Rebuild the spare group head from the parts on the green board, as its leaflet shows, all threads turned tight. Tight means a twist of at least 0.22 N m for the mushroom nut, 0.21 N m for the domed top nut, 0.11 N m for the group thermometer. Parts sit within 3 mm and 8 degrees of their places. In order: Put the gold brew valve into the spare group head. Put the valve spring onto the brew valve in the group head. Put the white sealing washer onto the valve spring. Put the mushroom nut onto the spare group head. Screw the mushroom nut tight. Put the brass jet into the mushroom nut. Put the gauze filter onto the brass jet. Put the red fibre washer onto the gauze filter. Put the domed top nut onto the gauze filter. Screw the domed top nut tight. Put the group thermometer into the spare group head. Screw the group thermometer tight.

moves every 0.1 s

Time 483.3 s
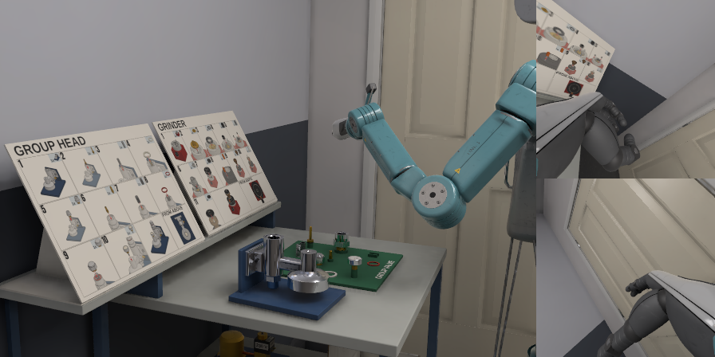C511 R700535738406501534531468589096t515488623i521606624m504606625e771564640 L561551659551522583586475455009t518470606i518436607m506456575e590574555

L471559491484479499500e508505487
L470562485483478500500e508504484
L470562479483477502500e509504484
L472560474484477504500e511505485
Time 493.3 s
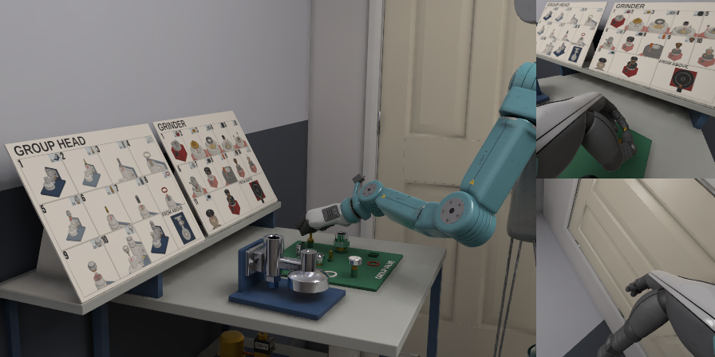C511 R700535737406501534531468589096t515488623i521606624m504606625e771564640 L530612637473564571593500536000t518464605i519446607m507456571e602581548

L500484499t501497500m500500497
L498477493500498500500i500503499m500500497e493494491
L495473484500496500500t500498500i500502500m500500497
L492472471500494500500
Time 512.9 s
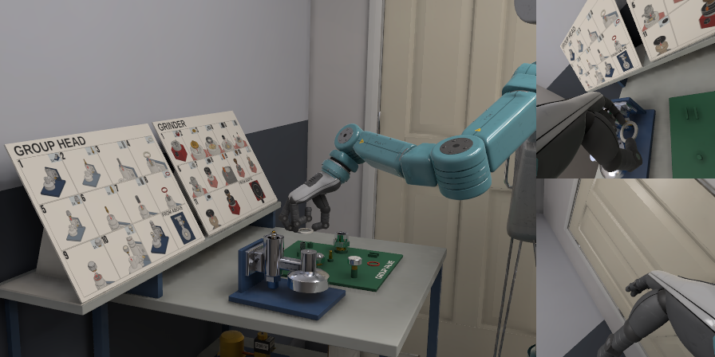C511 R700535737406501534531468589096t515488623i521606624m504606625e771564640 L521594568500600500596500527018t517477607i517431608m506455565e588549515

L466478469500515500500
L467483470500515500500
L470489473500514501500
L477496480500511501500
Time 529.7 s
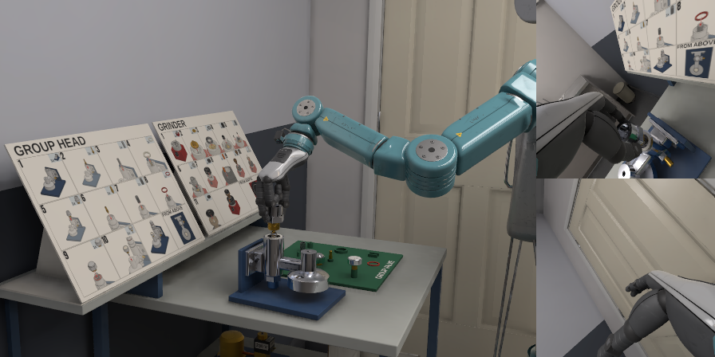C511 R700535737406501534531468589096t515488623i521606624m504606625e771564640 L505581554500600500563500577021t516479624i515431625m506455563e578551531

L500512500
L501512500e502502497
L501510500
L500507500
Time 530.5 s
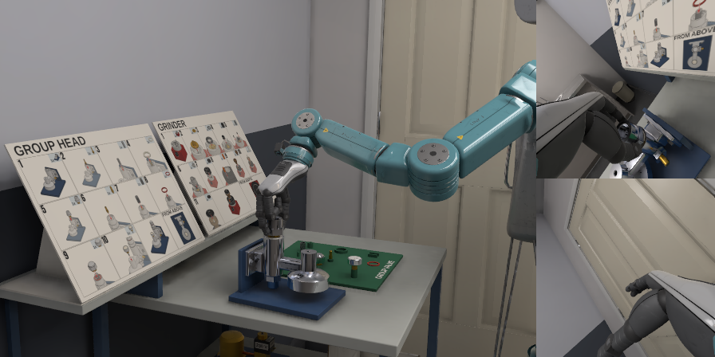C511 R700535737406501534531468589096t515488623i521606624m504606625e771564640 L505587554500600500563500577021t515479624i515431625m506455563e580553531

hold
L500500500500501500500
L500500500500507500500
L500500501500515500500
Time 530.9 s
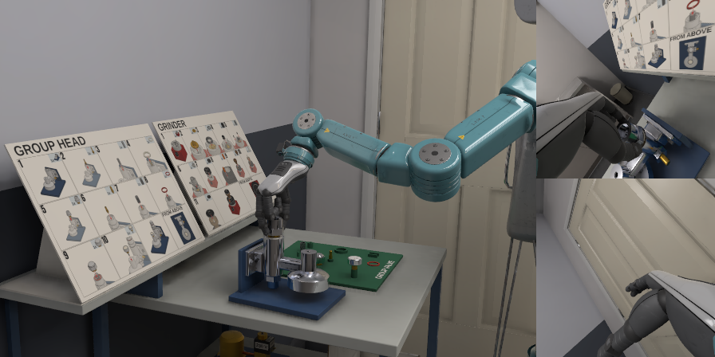C511 R700535738406501534531468589096t515488623i521606624m504606625e771564640 L505587554500600500569500573021t516479624i515431625m506455563e580553530

L500500500500527500500
L500500500500539500500
L500500500500548500500
L500500500501552500500
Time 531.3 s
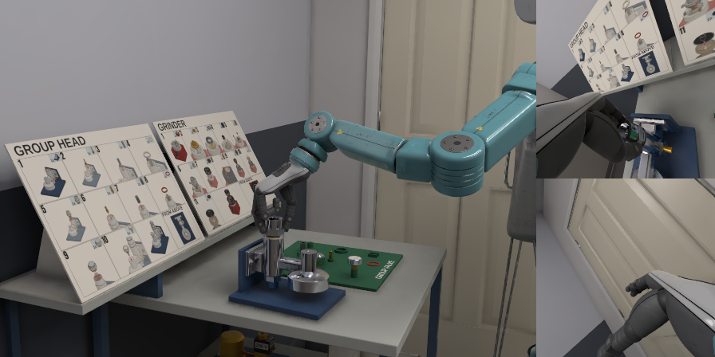C511 R700535737406501534531468589096t515488623i521606624m504606625e771564640 L505587554500600499597500522021t516479624i515431625m506455563e586547516

L501500500501552500500
L501500500500551500500
L500500500500548500500e502481490
L500500499501546500500
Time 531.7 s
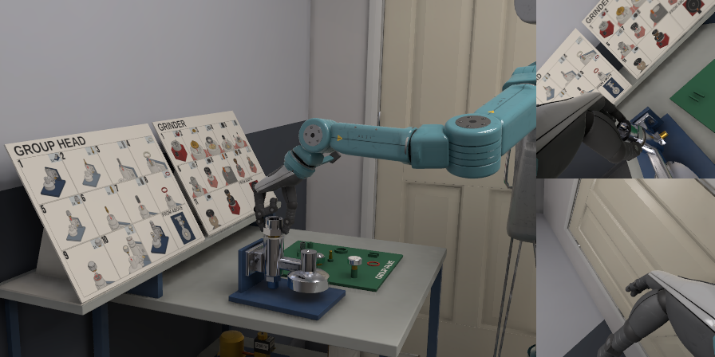C511 R700535737406501534531468589096t515488623i521606624m504606625e771564640 L505587554500600499588499452021t516478624i515430625m506455563e589538508

L500500498501543500500
L500500498500541500500
L500500499500531500500t499495499i501506499
L500500500500517500500t499500500i500501500
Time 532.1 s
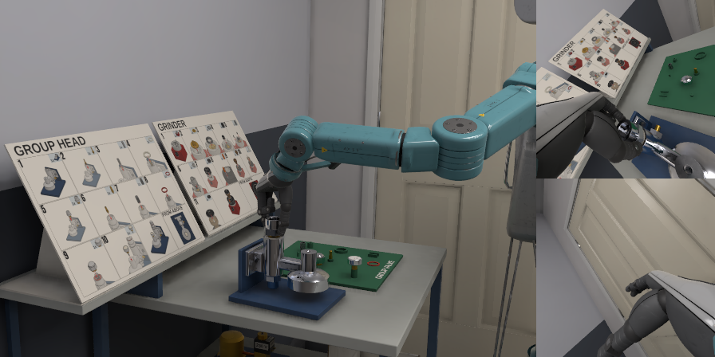C511 R700535738406501534531468589096t515488623i521606624m504606625e771564640 L505587554499600500554500416021t517478624i515430625m506455563e585540513

L500500500500506499500t499501500i500499500
Lt499502500i500499500
Lt499502500i500498500
L500501499500500500500t500503500i500498500
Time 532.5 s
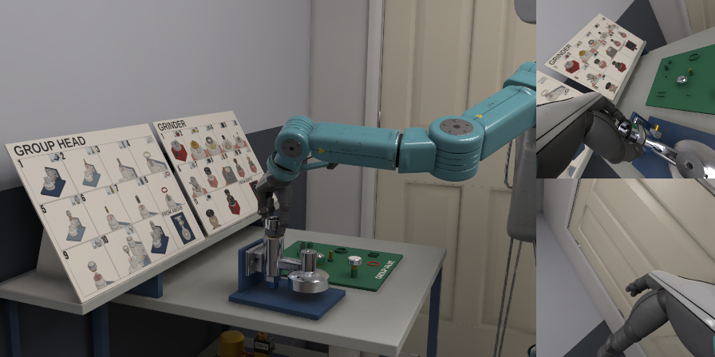C511 R700535737406501534531468589096t515488623i521606624m504606625e771564640 L505587554500600500551500414024t517480624i515427626m506455563e583540515

Lt499508500i500491500m500501504
L500500500t499507500m500502507
L501500501500498500500m500502508
L501500501500492500500m500500506
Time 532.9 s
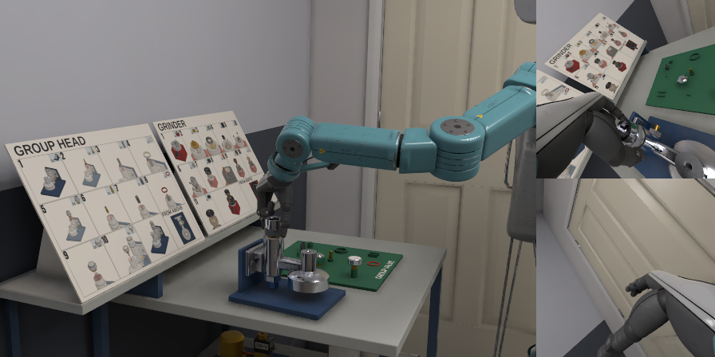C511 R700535738406501534531468589096t515488623i521606624m504606625e771564640 L505587554500600500553500415034t516487624i515419626m506457570e584540514

L501500501500483500500m500499504
L501500500499471500500m500499503
L501500501500462500500e513490483
L500499502501458500500e510501491
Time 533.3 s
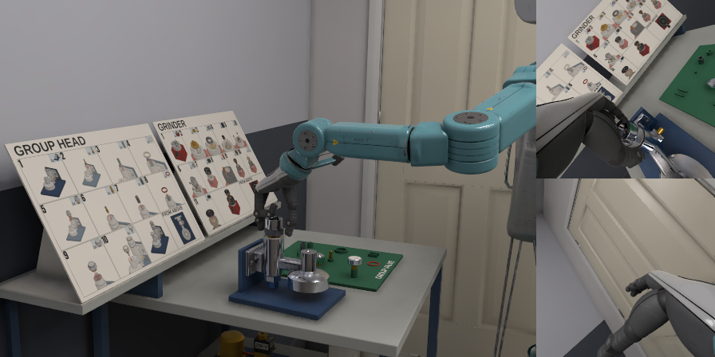C511 R700535737406501534531468589096t515488623i521606624m504606625e771564640 L506587554500600499584499447035t516488624i515419626m506456574e588536508

L500500501501455500500
L500500500500454500500
L499500500500453501500e493515514
L498499500500453501500
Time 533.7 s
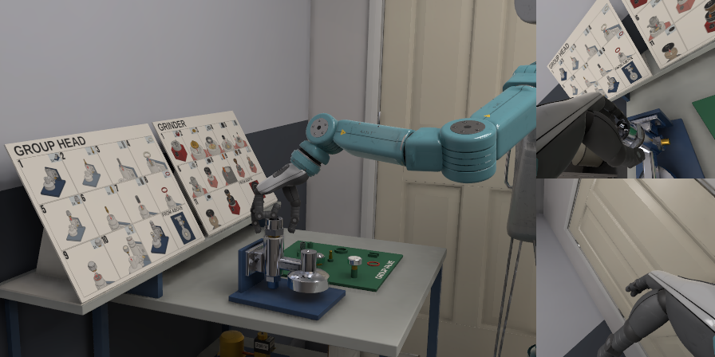C511 R700535737406501534531468589096t515488623i521606624m504606625e771564640 L506587554500600500599500510035t516488624i515419626m506456574e588540510

L499500500500453501500
L500500500500453500500
L500500500500453500500t500496500i500504500e480517540
L500500500500456500500t500495500i500505500
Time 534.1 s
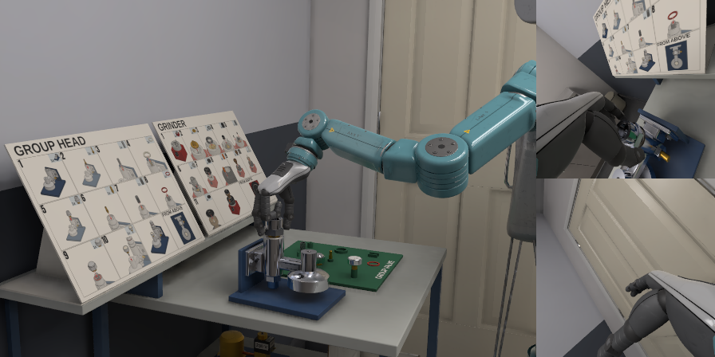C511 R700535738406501534531468589096t515488623i521606624m504606625e771564640 L505587554499600501571500570033t516486624i515420626m506456574e582550524

L500500500499462499500i500505500
L501501501499473499500t499496500i500506500
L501501501500485500500t499496500i500506500
L500501500500494500500i500506500
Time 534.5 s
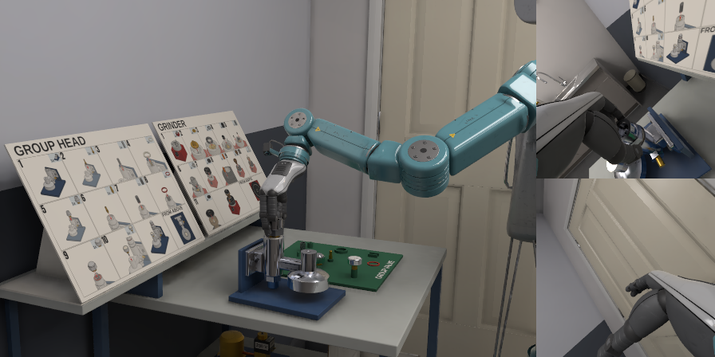C511 R700535738406501534531468589096t515488623i521606624m504606625e771564640 L505587554500600500543500590025t515481624i515427626m506456574e577552536

L500500500500501500500t500496500i500501500
L500500500500509500500t500496500
L500500500500518500500t500496500
L500500500500530500500t500496500
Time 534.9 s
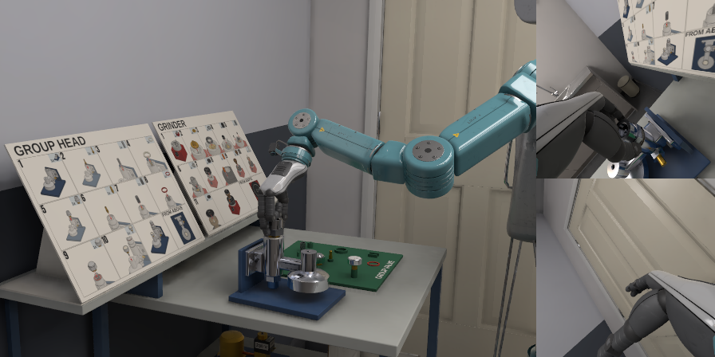C511 R700535738406501534531468589096t515488623i521606624m504606625e771564640 L505587554500600500559500581022t515478624i515426626m506456574e578552533

L500500499500541500500t500498500i500506499
L500500499500546500500t500493499i501511498m500500498e518478454
L500500499500548500500t500489497i502515497m500500497
L500500500500549499500i502513497m500500497
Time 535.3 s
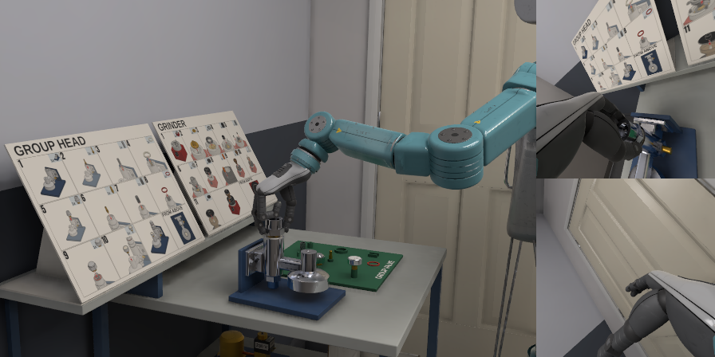C511 R700535737406501534531468589096t515488623i521606624m504606625e771564640 L505587554500600499596500527021t516478624i515429625m507456572e585544515

L501500500500548499500t499487497i501513497m500500497
L501499500501547500500m500500497
L500499500501546500500t499488498m500500497
L500499500501544500500
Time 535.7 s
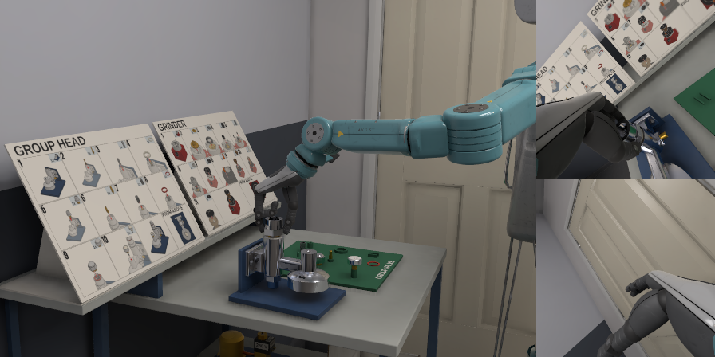C511 R700535737406501534531468589096t515488623i521606624m504606625e771564640 L506588554500600499592499461020t515477624i514428625m507456568e588533506

L499499499501541500500t500489498m500500497
L499499499501539500500
L499499499500538500500t500490498i502513498m500500498
L500499500500529501500t499495499i501506499m500500501
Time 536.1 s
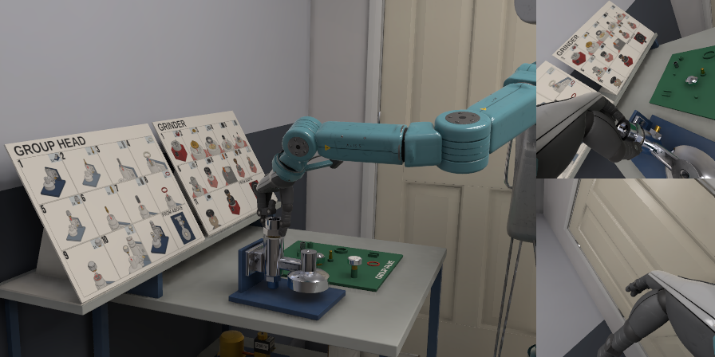C511 R700535738406501534531468589096t515488623i521606624m504606625e771564640 L505587554500600500558500418021t516478624i515429625m507456566e585537511

L500499501500515501500t499500500i500499500
L500499500500505500500t499500500
Lt500501500i500498500
Lt500501500i500498500
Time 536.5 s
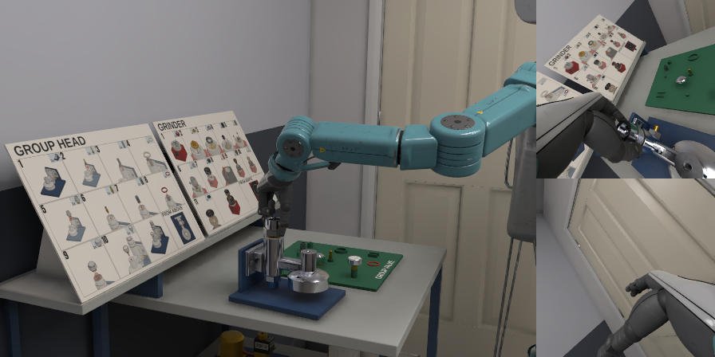C511 R700535737406501534531468589096t515488623i521606624m504606625e771564640 L505587554500600500551500414024t516480625i514426625m507456567e584538514

Lt500503500i500496500
Lt499509500i500492500m500500503
L500500500500496500500i500494500m500500505
L500501500500490500500t500505500i501496500m500500506
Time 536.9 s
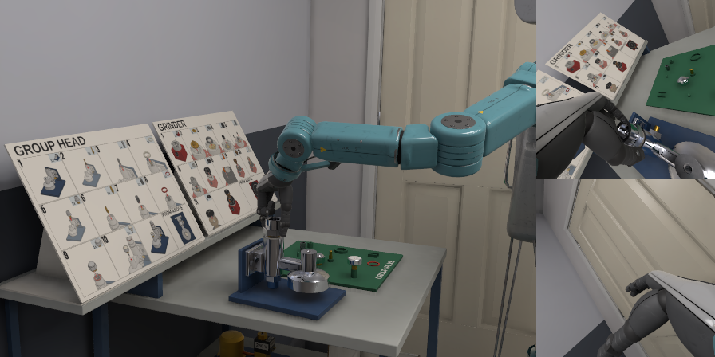C511 R700535738406501534531468589096t515488623i521606624m504606625e771564640 L505587554500600500554500416035t515487625i514419625m507456571e584538513

L500501499500480500500t500501500
L500500499500468500500
L501500500500462499500e509482485
L501500502501459500500m500500501e507500493
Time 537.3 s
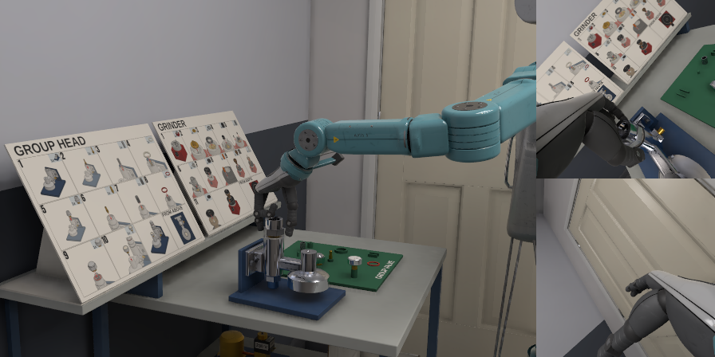C511 R700535737406501534531468589096t515488623i521606624m504606625e771564640 L506587554501600499586499449035t515488625i515419625m507456574e588532507

L500500501500457500500
L499500500500455500500e498514507
L498499500500454501500
L499500500500453501500
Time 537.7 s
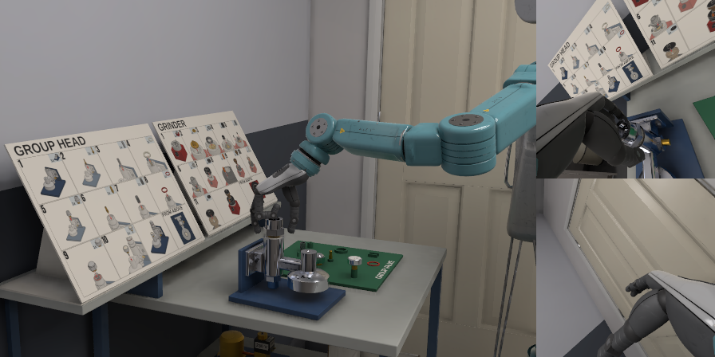C511 R700535737406501534531468589096t515488623i521606624m504606625e771564640 L505587554500600500599500512035t515488625i515419625m507456574e587538509

L499500500500452501500
L499500500500453500500
L500500501500454500500t500496500i500504500
L501500501500456500500t500495500i500505500
